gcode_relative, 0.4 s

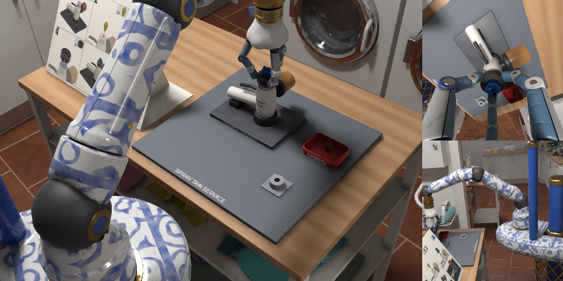R 548 325 1007, 0 0 -100, 81 -59 0, 38, tips 0 -27 146, 23 14 146, -25 13 146. Base. Camera 88 -527 1699, 25 69 -68, 92 -39 -5

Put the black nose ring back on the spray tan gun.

G91 G1 X0.5 Y0.5 Z-0.6 A0.0 B-0.3 C-46.2 S23.6
